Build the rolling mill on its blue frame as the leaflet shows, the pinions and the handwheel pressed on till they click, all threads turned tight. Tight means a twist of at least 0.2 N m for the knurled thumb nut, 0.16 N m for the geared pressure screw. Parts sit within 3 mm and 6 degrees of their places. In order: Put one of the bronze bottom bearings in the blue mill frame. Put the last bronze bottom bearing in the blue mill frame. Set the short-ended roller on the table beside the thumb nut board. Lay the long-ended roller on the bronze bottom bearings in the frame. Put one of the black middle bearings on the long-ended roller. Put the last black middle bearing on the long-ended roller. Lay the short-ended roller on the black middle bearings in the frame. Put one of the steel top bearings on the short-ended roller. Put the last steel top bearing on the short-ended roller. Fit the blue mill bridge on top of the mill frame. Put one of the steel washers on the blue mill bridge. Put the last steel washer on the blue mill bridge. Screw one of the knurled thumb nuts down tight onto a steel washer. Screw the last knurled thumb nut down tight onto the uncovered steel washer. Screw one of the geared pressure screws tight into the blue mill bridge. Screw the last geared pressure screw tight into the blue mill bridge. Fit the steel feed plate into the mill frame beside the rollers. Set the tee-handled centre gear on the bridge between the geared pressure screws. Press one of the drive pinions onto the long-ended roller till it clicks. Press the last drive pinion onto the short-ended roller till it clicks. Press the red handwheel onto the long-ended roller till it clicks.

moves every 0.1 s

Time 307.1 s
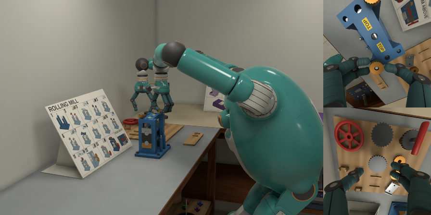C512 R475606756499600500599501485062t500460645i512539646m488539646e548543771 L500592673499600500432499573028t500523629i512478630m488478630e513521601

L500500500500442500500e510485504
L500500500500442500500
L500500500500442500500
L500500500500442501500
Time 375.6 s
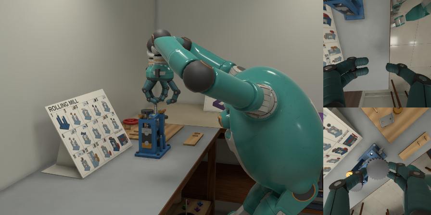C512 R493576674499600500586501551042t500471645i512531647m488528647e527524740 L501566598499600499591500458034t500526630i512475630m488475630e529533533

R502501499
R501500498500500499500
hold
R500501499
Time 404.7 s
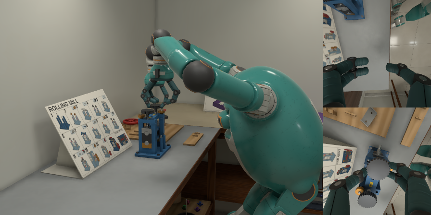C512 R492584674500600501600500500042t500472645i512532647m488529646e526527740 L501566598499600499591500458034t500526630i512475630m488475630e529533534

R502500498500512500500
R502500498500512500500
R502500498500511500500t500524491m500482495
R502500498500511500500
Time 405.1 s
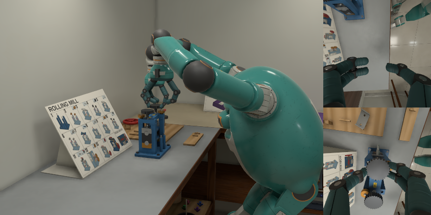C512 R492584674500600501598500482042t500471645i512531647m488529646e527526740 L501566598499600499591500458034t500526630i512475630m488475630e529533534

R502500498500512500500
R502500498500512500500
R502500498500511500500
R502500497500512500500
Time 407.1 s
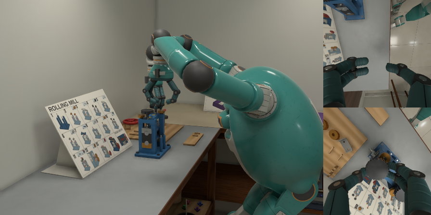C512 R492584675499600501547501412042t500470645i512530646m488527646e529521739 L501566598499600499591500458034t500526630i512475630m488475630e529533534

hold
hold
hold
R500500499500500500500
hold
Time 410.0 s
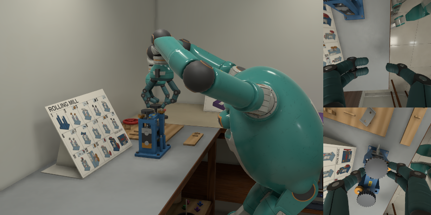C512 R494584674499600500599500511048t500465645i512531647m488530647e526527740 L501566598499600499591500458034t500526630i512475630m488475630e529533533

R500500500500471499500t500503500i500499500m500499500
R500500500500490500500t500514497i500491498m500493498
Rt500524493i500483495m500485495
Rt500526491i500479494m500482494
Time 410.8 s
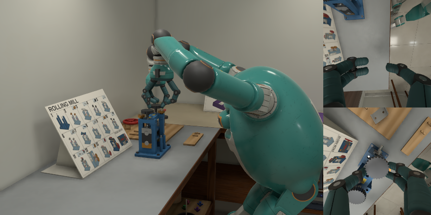C512 R493584673500600500596500529041t500470645i512530646m488525646e525528740 L501566598499600499591500458034t500526630i512475630m488475630e529533533

R500500501500512500500
R500500501500512500500
R500500501500512500500
R501500501500512500500e503495500
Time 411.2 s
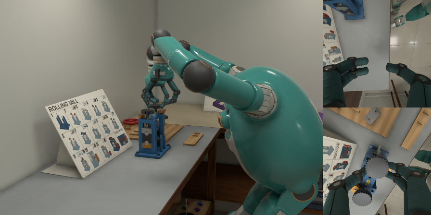C512 R493584673500600500599500512041t500470645i512530646m488525646e526528740 L501566598499600499591500458034t500526630i512475630m488475630e529533533

R501500501500512500500
R501500501500512500500
R501500501500512500500
R502500501501512500500
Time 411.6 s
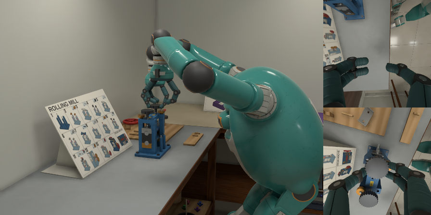C512 R493584673500600500600500494041t500470645i512530646m488525646e526526740 L501566598499600499591500458034t500526630i512475630m488475630e529533534

R502500501501512500500
R502500501500512500500
R502500501500512500500
R502500501500512500500
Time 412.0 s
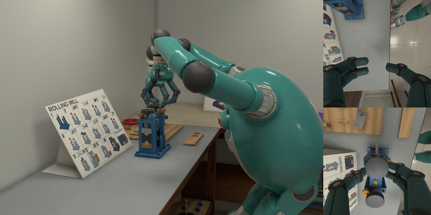C512 R493584673500600500597500476041t500469645i512530646m488525645e527526740 L501566598499600499591500458034t500526630i512475630m488475630e529533534

R503500501500512500500
R503500501500512500500
R503500501501512500500
R503500501501512500500
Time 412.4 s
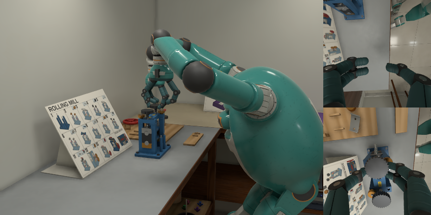C512 R493584674499600500592501461041t500469645i512529646m488524645e527525740 L501566598500600499591500458034t500526630i512475630m488475630e529533534

R503500501500512499500
R503500501500512499500
R504500501500512500500
R504500500500512500500
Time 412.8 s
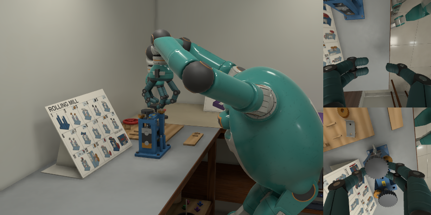C512 R492584674499600500582500443041t500469645i512529646m488524645e527524740 L501566598500600499591500458034t500526630i512475630m488475630e529533534

R504500500501512500500i500481495m500486496
R504500500501512500500e502494498
R504500500500512499500
R505500500500512499500
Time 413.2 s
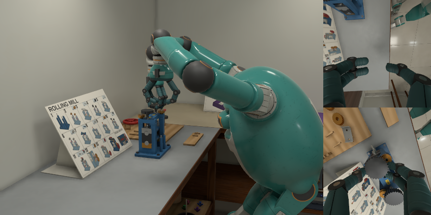C512 R492584674499600500571501429041t500469645i512529646m488524645e528523739 L501566598499600499591500458034t500526630i512475630m488475630e529533534

R505500500500512500500
R505500500500512500500
R505500500500512499500
R505500499501512499500
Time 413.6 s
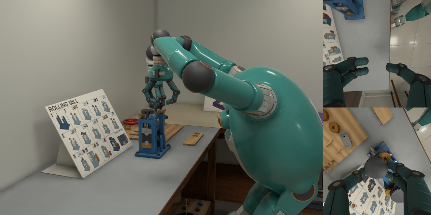C512 R492584674499600500557500418041t500468645i512529646m488524645e528522739 L501566598500600499591500458034t500526630i512475630m488475630e529533534

R506500499501512499500
R506500499500512500500
R506500499500512500500
R506500499500512499500
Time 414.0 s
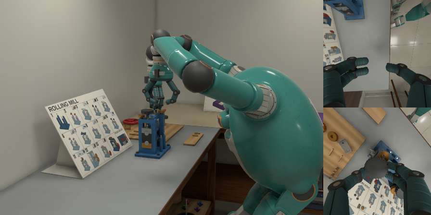C512 R492584674499600500541501409041t500468645i512528646m488524645e529521739 L501566598500600499591500458034t500526630i512475630m488475630e529533534

R506500499500512499500
R506500498500512499500
R506500498501512499500
R507500498501512499500
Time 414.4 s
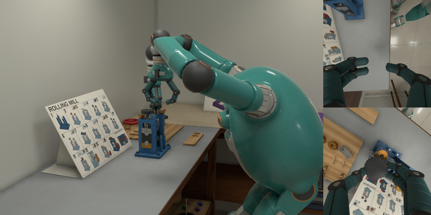C512 R492584674499600500524501403041t500468645i512529646m488524645e529520738 L501566598500600499591500458034t500526630i512475630m488475630e529533534

R507500498500511500500
hold
R507500497500502499500
hold
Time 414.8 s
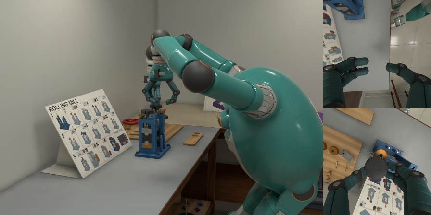C512 R492584674499600500514500401041t500468645i512528646m488524645e529520739 L501566598500600499591500458034t500526630i512475630m488475630e529533534

hold
Rt500514497i500491498m500493499
R508500497500500499500t500499500i500499500m500499500
R508500496t500499500i500501500m500501500
Rt500498500i500503500m500503500
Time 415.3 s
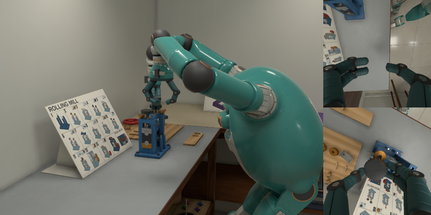C512 R493584674500600500513500401046t500464646i512528646m488525646e529520738 L501566598500600499591500458034t500526630i512475630m488475630e529533534

R504500497500501500500i500504500
R502500498500498500500
R502500498500480499500e499501500
R501500498500460499500t500503499
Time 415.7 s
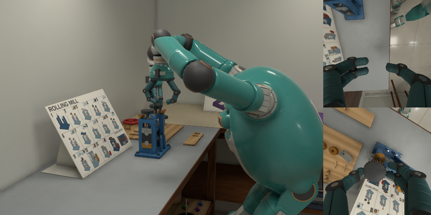C512 R494584674500600501525501403051t500462646i512532646m488527646e529520738 L501566598499600499591500458034t500526630i512475630m488475630e529533534

R500500498499451500500t500504499
R500501498499450499500t500505499
R500500498500450499500t500506499e496508501
R500500498500450499500t500501500i500497501m500501501
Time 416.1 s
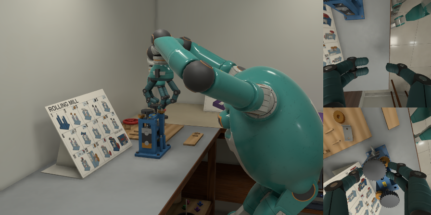C512 R494584674500600501583500445050t500462645i512532646m488527646e527524739 L501566598499600499591500458034t500526630i512475630m488475630e529533534

R501500499499450499500i500496501
R501500499499453500500t500501500i500500501e498506502
R500500500500471500500t500508499i500497499m500495499
R500500500500490500500t500518497i500489497m500487497
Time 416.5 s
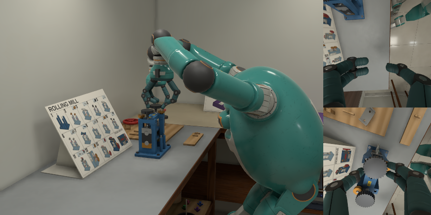C512 R494584673500600500600500504048t500464645i512530647m488527647e526527740 L501566598499600499591500458034t500526630i512475630m488475630e529533534

Rt500527493i500481494m500480494
Rt500526492i500480494m500482494
Rt500527492i500479494m500482495
R501499501500505500500t500527491i500478493m500482494
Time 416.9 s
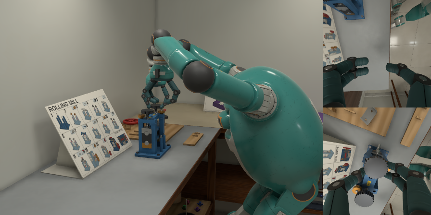C512 R494584673500600500600500504040t500468645i512528646m488522646e526527740 L501566598499600499591500458034t500526630i512475630m488475630e529533534

R500499501500510500500
R500499501501512500500i500478494
R501499501501512500500
R501499501500511500500
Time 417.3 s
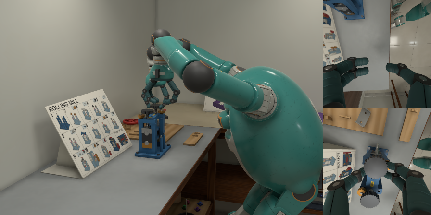C512 R494584673500600500599500488040t500467645i512528646m488521646e526526740 L501566598499600499591500458034t500526630i512475630m488475630e529533534

R501499501500512500500
R501499501500512500500
R502499501500512500500
R502499502500512500500
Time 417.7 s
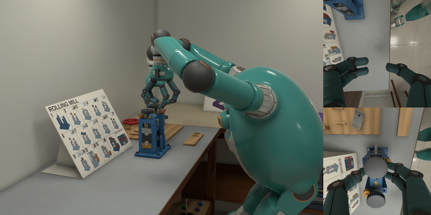C512 R493584673500600500596500473040t500467645i512527646m488521646e527526740 L501566598499600499591500458034t500526630i512475630m488475630e529533534

R502499502501512500500
R503499501501512500500
R503499501500512500500
R503499502500512500500
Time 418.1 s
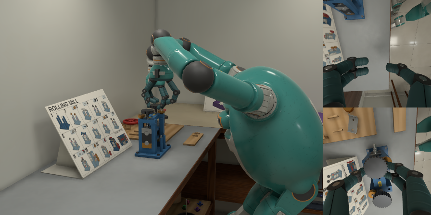C512 R493584673500600500589500455040t500467645i512527646m488521646e527525740 L501566598500600499591500458034t500526630i512475630m488475630e529533534

R503499502501512500500
R504499501501509500500
R504499501500506500500
R504499502500505500500
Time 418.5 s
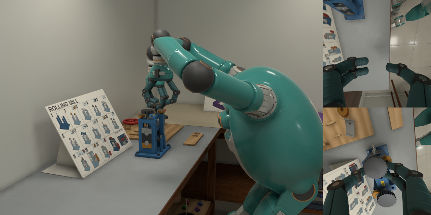C512 R493584673499600500584500445040t500467645i512527646m488521646e527524739 L501566598500600499591500458034t500526630i512475630m488475630e529533534

R504499502501504499500
R504499501501504499500
R504499501500505500500
R504499502500505500500
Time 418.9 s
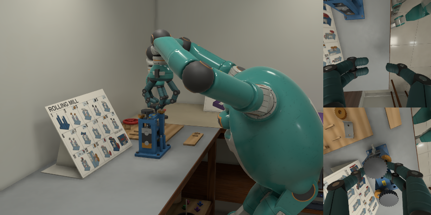C512 R493584673499600500580500441040t500467645i512527646m488521646e527524739 L501566598500600499591500458034t500526630i512475630m488475630e529533534

R504499502501504500500
R505499501501504500500
R505499501500505500500
R505499502500504499500
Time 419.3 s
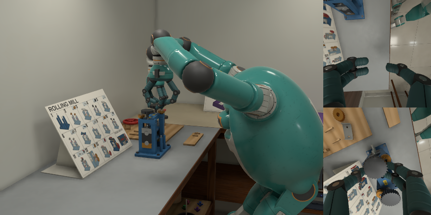C512 R493584673499600499577500436040t500466645i512527646m488520646e527524739 L501566598500600499591500458034t500526630i512475630m488475630e529533534

R505499501501504499500
R505499501501505499500
R505499501501505500500t500529491i500481494m500485495
R505499501501504500500
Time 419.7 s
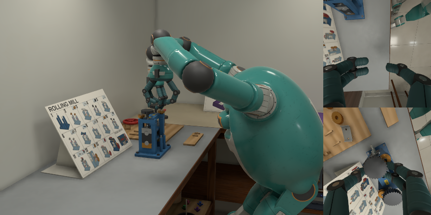C512 R493584673499600500574501432040t500466645i512527646m488520646e527524739 L501566598500600499591500458034t500526630i512475630m488475630e529533534

R505499501500504499500
R505499501500505499500
R505499501501505500500e503495500
R505499501501507500500e503494499
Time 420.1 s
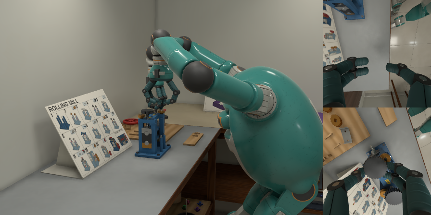C512 R492584673499600500569501427040t500466645i512527646m488520646e528523739 L501567598500600499591500458034t500526630i512475630m488475630e529533534

R506499501500510499500
R506499501500512499500
R506499501501512500500
R506499501501512500500
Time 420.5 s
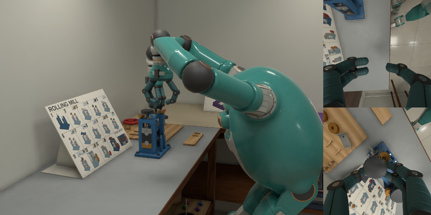C512 R492584673499600500556501417040t500466645i512526646m488520646e528522739 L501566598500600499591500458034t500526630i512475630m488475630e529533534

R506499501500512499500
R507499501500509499500
R507499500501506499500
R507499500501505499500
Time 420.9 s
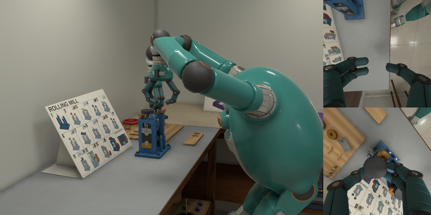C512 R492584673499600500546500411040t500466645i512526646m488520646e528521739 L501567598500600499591500458034t500526630i512475630m488475630e529533534

R507499500501504499500
R507499500500504499500
R507499500500504499500
R508499500501505499500
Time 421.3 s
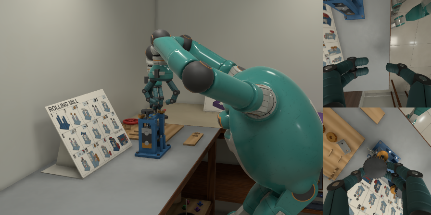C512 R492584673499600500541500409040t500466645i512527646m488521646e529521739 L501567598500600499591500458034t500526630i512475630m488475630e529533534

R508499500501505499500
R508499500501504499500i500480494m500483494
R508499500500504499500
R508499500500504499500
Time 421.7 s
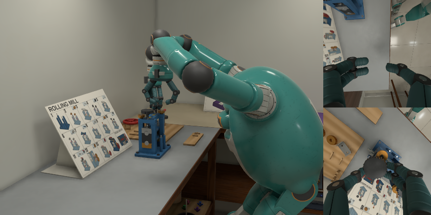C512 R492584674499600500535500406040t500466645i512526646m488520646e529521739 L501567598500600499591500458034t500526630i512475630m488475630e529533534

R508499499501504499500
R508499499501504499500
R508499499500505499500
R508499500500505499500
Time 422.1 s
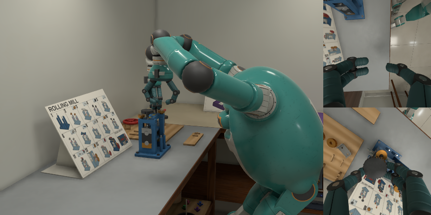C512 R492584674499600500530500405040t500466645i512526646m488520646e529521739 L501567598500600499591500458034t500526630i512475630m488475630e529533534

R508499499501504499500
R508499499501504499500
R508499499500505499500
R508499499500507499500
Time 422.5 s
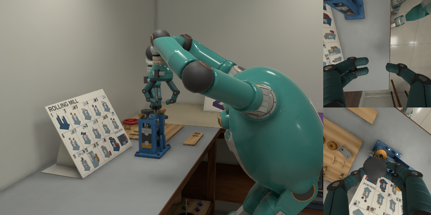C512 R492584674499600500524500403040t500466645i512526646m488520646e529520738 L501567598500600499591500458034t500526630i512475630m488475630e529533534

R509499499501510499500
R509499499501512499500
R509499499500512499500
R509499498500512499500
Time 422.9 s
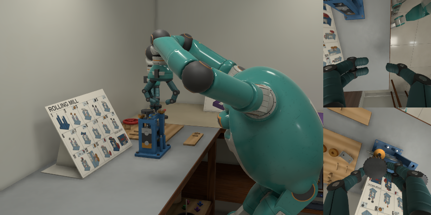C512 R492584674499600500507500400040t500466645i512526646m488520646e529520738 L501567598500600499591500458034t500526630i512475630m488475630e529533534

R509499498501512499500
R509499498501512499500
R509499497500511499500
R510499497500507499500
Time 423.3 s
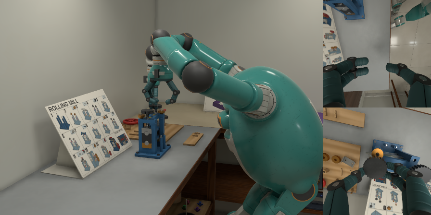C512 R491584674499600500491500400040t500466645i512526646m488520646e530519738 L501567598500600499591500458034t500526630i512475630m488475630e529533534

hold
hold
R502499499500500500500
hold
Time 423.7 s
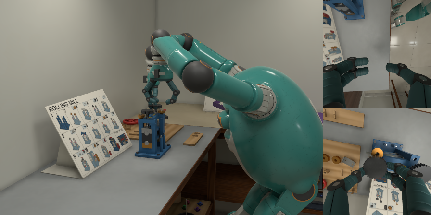C512 R491584674498600500490500400040t500467645i512527646m488520646e530519738 L501566598500600499591500458034t500526630i512475630m488475630e529533534

hold
hold
R500500500500500500500
hold
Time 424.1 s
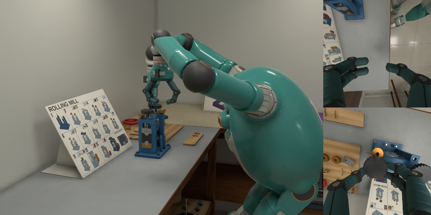C512 R491584674498600500491500400040t500467645i512527646m488520646e530519738 L501566598499600499591500458034t500526630i512475630m488475630e529533534

hold
hold
R501500499t500527491i500480494
R506499498501501499500t500513497i500490498m500492498
R510499496501501498500t500499500i500500501m500500501
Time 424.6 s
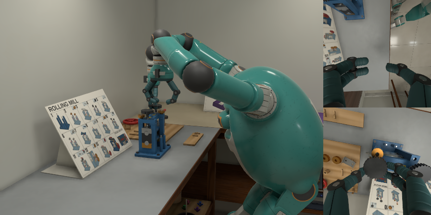C512 R491584674498600500490500401041t500466645i512527647m488521646e530519738 L501566598500600499591500458034t500526630i512475630m488475630e529533534

R511499496t500499500i500502500m500501500
Rt500498500i500503500m500503500
R505499498500501500500t500499500i500505500m500501499
R502500499500498500500
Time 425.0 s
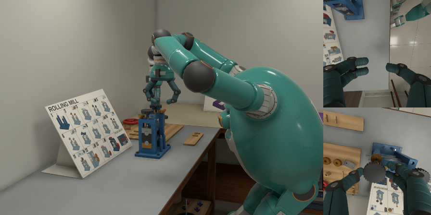C512 R494584673500600500489500401050t500461646i512530647m488526647e530518738 L501566598499600499591500458034t500526630i512475630m488475630e529533534

R500500500500480499500m500500499
R499500500500461499500
R499500500499452500500t500502499
R500500500499450500500
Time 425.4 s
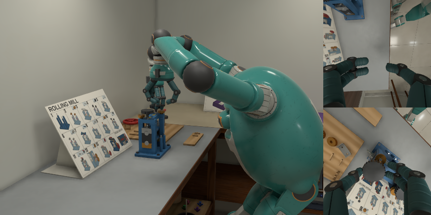C512 R494584674500600500546500411052t500460645i512531647m488525646e529522739 L501566598499600499591500458034t500526630i512475630m488475630e529533534

R500500499500451499500t500503499e497506501
R500500499500451499500t500501500i500496500m500502501
R500500499500450499500t500507500i500494499m500497500
R501500500500454500500t500517498i500488497m500489498
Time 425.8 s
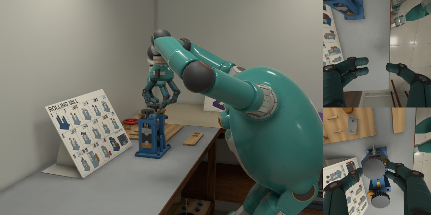C512 R494584673500600500591500458050t500460645i512529647m488526646e527525740 L501566598499600499591500458034t500526630i512475630m488475630e529533534

R500500500500472500500t500526494i500482495m500482495
R501500499500490500500t500527493i500483495m500483494
Ri500482495m500483495
Rt500524493i500483495m500484495
R501500499500501500500t500525493i500482495m500483495
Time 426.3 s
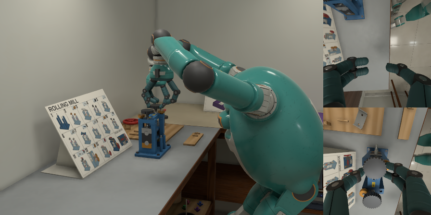C512 R494584673499600501598501482041t500465645i512525646m488521646e526527740 L501566598499600499591500458034t500526630i512475630m488475630e529533534

R501500500500505500500t500528492i500481494m500482494
R500500500500510500500
R500500500500512500500
R501500500500512500500i500480494
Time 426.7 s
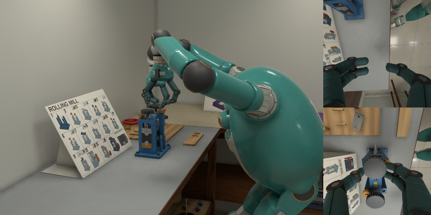C512 R494584673499600500596501471041t500465645i512525646m488521646e526526740 L501566598499600499591500458034t500526630i512475630m488475630e529533534

R501500500500512500500
R501500501500512500500
R502500501500512500500e502495499
R502500501500512500500
